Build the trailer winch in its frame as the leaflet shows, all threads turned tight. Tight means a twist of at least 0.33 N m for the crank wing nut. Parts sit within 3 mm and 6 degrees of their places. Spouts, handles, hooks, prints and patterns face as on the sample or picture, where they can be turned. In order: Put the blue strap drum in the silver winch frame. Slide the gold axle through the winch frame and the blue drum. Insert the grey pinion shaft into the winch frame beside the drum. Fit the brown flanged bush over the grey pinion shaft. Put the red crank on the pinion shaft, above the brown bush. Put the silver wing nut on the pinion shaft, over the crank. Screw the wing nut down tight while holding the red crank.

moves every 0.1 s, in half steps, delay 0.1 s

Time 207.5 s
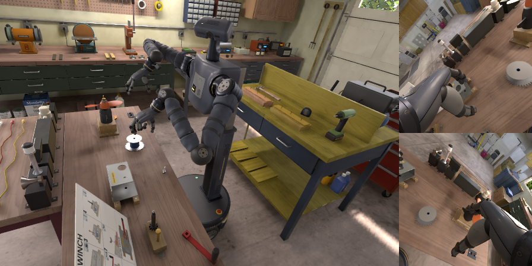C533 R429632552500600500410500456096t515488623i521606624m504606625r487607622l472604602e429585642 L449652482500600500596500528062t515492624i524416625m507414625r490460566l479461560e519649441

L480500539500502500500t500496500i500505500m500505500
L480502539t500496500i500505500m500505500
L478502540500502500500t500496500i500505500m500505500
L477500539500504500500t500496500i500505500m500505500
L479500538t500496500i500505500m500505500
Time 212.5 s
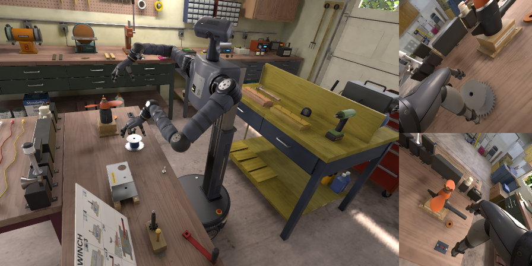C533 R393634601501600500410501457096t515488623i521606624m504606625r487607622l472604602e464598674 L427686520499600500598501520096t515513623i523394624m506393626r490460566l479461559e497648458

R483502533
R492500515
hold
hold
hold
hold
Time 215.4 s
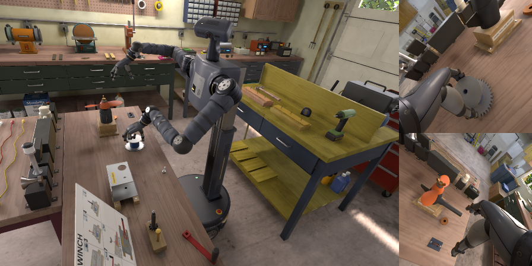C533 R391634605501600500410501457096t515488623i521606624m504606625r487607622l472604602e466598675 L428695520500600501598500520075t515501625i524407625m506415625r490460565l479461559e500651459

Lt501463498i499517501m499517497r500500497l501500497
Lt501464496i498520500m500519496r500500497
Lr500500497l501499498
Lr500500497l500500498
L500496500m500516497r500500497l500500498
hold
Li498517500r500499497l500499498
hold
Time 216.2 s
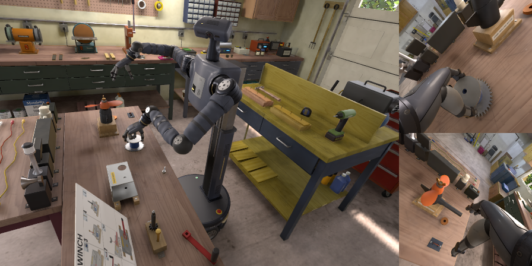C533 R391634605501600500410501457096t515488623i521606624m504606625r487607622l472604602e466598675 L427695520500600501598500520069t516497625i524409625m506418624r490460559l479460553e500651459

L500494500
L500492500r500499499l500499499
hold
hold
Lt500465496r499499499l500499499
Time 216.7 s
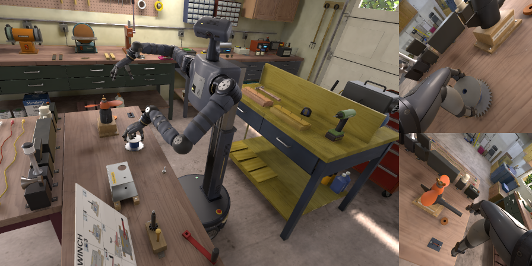C533 R391634605501600500410501457096t515488623i521606624m504606625r487607622l472604602e466598675 L427694520500600501598500520069t515497625i524409625m506418624r490458557l478459552e500651459

hold
L504486498
L506468495500498500500
L518456482500492500500
L542454463500482500500e514490470
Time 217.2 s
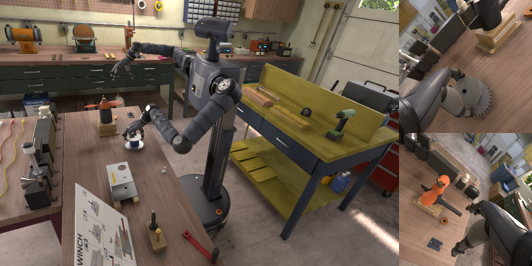C533 R391634606501600500410501457096t515488623i521606624m504606625r487607622l472604602e466598675 L429689518500600501598500522069t514497624i524409625m506418624r490458556l478458551e500650457

L560460445499472498500e529494460
L565464438499470498500e537500463
L567468437500468500500e542502463
L566470435500468500500e544500462
L562472433499468498500t503465497m500515498r500499500e545496461
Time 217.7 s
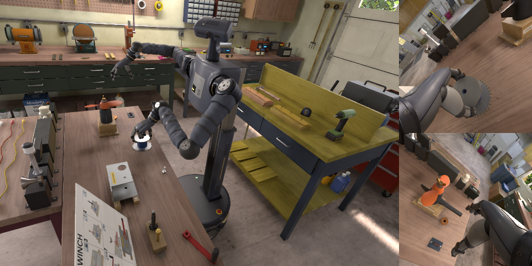C533 R391634605501600500410501457096t515488623i521606624m504606625r487607622l472604602e466598675 L446680502499600501588500548069t514497624i524409625m506418624r490458556l478458551e511650447

L558478428499468498500e549494464
Re500506500 L551484420497468499500e553492462
L541494414497468499500e556490460
L529500411500468500500e556484460
L521504409500470500500
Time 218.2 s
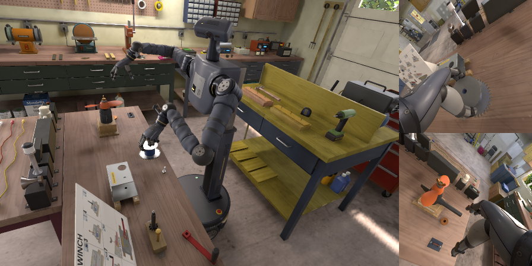C533 R391634605501600500410501457096t515488623i521606624m504606625r487607622l472604602e466599675 L458678480499600501570500572069t515497624i524409625m506418625r490457556l478458551e526647436

L514506408500472500500
L511506407499474498500
L509508408499474498500
L507508407498474501500e539476476
L506510410498474501500e534476478
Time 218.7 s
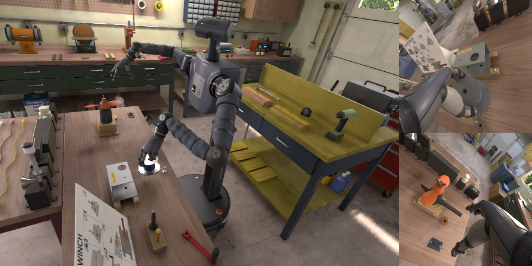C533 R391634605501600500410501457096t515488623i521606624m504606625r487607622l472604602e466599675 L461681455500600500549500587069t515497624i524409625m506418625r490457556l478458551e539642429

L505508412500474500500e529478483
L504506424500478500500
L505502444498484501500
L503500467498490501500
hold
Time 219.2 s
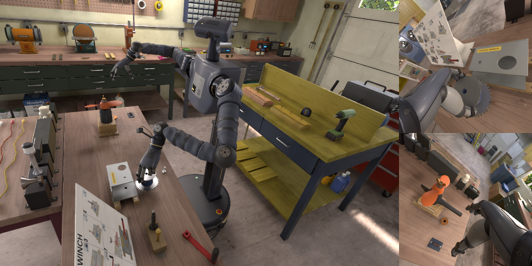C533 R391634605500600500410501457096t515488623i521606624m504606625r487607622l472604602e466599675 L462684437500600500533500594069t515497624i524409625m506418625r490457556l478458551e544638426

hold
L501494502
hold
hold
hold
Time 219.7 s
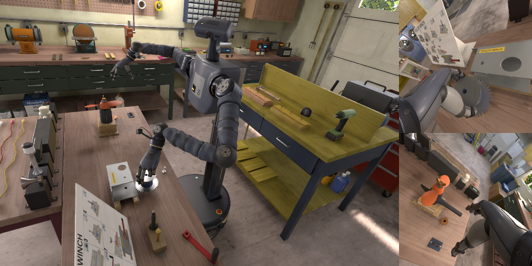C533 R391634605501600500410501457096t515488623i521606624m504606625r487607622l472604602e466599675 L462684436500600500533500594069t515497624i524409625m506418625r490457556l478458551e544638426

L501498502
hold
hold
hold
L496502500502498504500
L487508497503498505500
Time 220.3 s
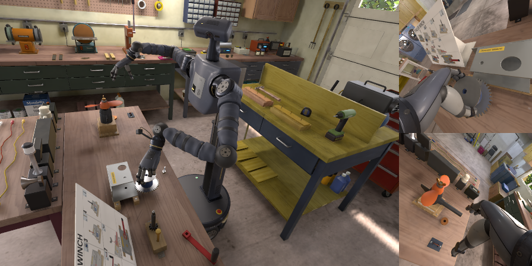C533 R391634605501600500410501457096t515488623i521606624m504606625r487607622l472604602e466599675 L462685436499600500533500595069t515497624i524409625m506418625r490457556l478458551e544638427

L479508495
L474504493501500502500
L470498490
L468496489
L468494489t501465497i497518500m501515498
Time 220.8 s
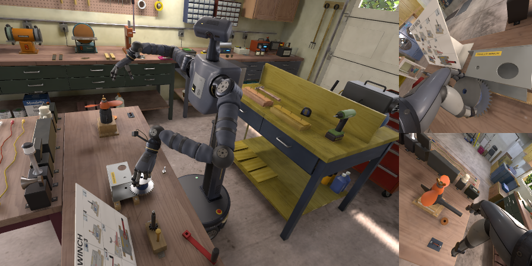C533 R391634605501600500410501457096t515488623i521606624m504606625r487607622l472604602e466599675 L455687434497600502532499595069t515497624i524409625m506418625r490457556l478458551e540640428

L468496489
L470494489
L468494489
L470496490e477496503
L476496492e480496501
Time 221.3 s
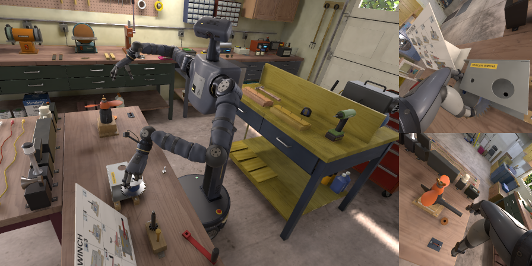C533 R391634605500600500410501457096t515488623i521606624m504606625r487607622l472604602e466599675 L446687431497600502532499595069t514497624i523409625m506418625r490457556l478458551e533641430

L487494496e489498501
Le496498500
hold
hold
L501498502t501474499i499513501m501511499
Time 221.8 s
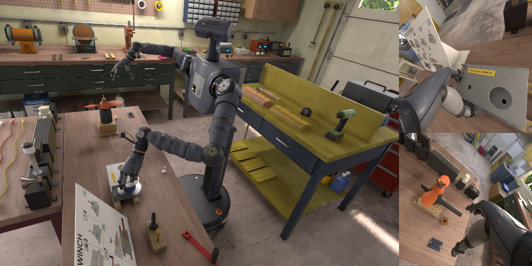C533 R391634605500600500410501457096t515488623i521606624m504606625r487607622l472604602e466599675 L444687430497600502532499595069t514497624i523409625m506418625r490457556l478458551e531640430

L501498502500498500500t500491501i499504501m500504500
Lt500501500i500499500m500499500
Lt500502500i500499500m500498500
Lt500502500i500498500m500498500
Lt500503500i500497500m500497500
Lt501511499i500489499m500481499r500502503l501502503
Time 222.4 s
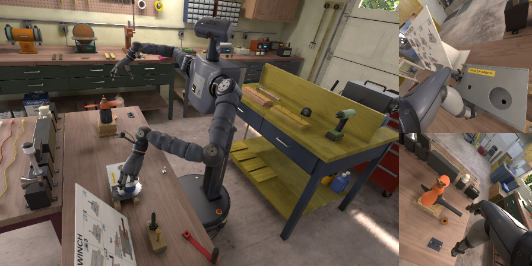C533 R391634605500600500410501457096t515488623i521606624m504606625r487607622l472604602e466599675 L444687430497600502531499595077t514502624i523405625m506414626r490457556l478458551e531641430

L503498501t501511498i500488498m501476498r500503504l501503504
L515496495t501505499m501482498r500502506l500501504
L529494487499502498500i501500500m500496499l500501502
L535492485498502496500m500503501l500500502
L535492485498500496500i500503501r500500502
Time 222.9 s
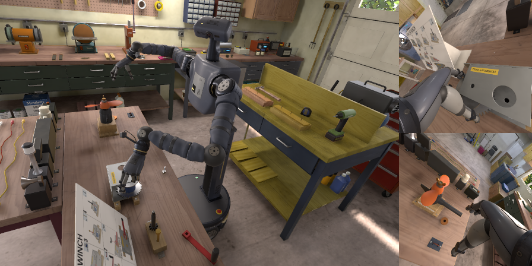C533 R391634606501600500410501457096t515488623i521606624m504606625r487607622l472604602e466599675 L448686429497600501532500595096t515510623i524394624m506393624r490460562l478460555e536639428

L533494485498500496500m500502501r500500502l500500502
L526494489498500496500r500500502
L515496495r500500502l501500502
Lr500500502
hold
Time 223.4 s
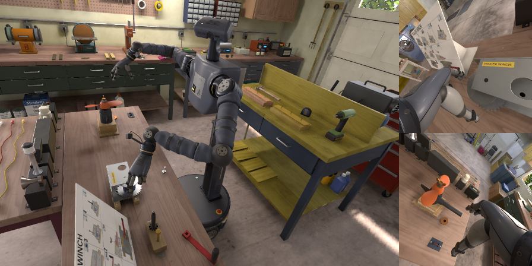C533 R391634605500600500410501457096t515488623i521606624m504606625r487607622l472604602e466599675 L454684426500600500532500595096t515510623i523396625m506396625r490460565l478460558e540637426

Ll500500501
Ll500501501
hold
Lt500488501i500511501m500508500
Lt500485501i500515501m500512500
Lm500512500
Li500504500m500505500
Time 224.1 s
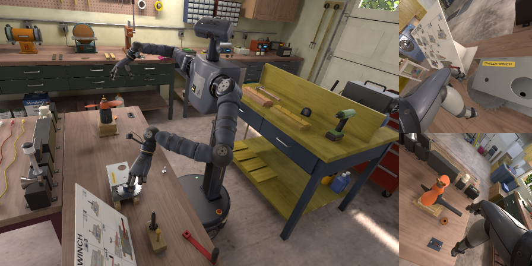C533 R391634605500600500410501457096t515488623i521606624m504606625r487607622l472604602e466599675 L454684426500600500532500595073t515497624i523410626m506407625r490460566l478461560e540637426

Li500502500m500505500
hold
hold
hold
L494498501
L488498504
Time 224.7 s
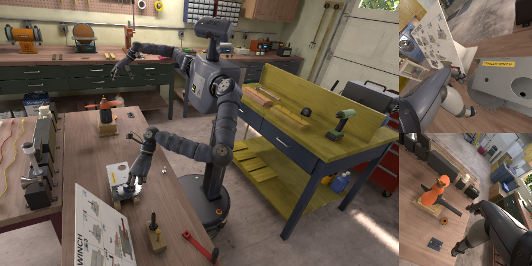C533 R391634605500600500410501457096t515488623i521606624m504606625r487607622l472604602e466599675 L454684426500600500532500595069t515495624i523412626m506412625r490460566l478461560e540637427

L485500505
L485500505
L487500505
L487498505
L485498505i501500500
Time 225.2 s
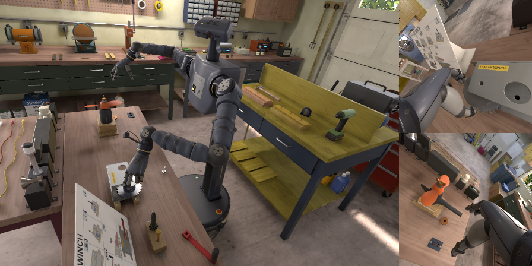C533 R391634605500600500410501457096t515488623i521606624m504606625r487607622l472604602e466599675 L450684427500600500531500595069t514496624i523411625m506412625r490460566l478461560e536638428

L483500506
L483500506t502498500
L483498506t504497501i501502500
hold
Lt506496501i501503500
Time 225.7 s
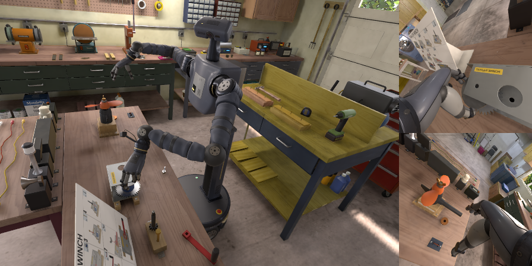C533 R391634605500600500410500457096t515488623i521606624m504606625r487607622l472604602e466599675 L447684428500600500532500595072t512497624i524410625m506412625r490460566l478461560e533639429

Lt504494500i500502500m500502499
Lt502487500i499506500m500505499r500500498l501499498
Lt501480499i499509500m500509499r500500497
Lt501484500m500506500l501500497
L497498499t502490500i500507500m500502500r500500497l501500497
